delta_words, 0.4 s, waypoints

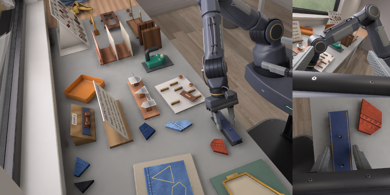R 202 796 695, 13 91 -40, -95 0 -32, 46. L 344 508 721, -69 7 72, 69 -24 69, 110. Camera 826, -9 66 74, 99 13 0

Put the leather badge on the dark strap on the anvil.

R up 17 away 1 L right 0
